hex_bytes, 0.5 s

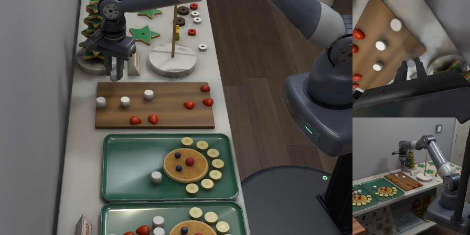R -118 1020 1288, 1 100 0, -91 1 41, 24. Base. Camera 1081, 4 68 74, 100 -5 0

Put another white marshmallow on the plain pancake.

ABB53A6FA800800800CA1800800800
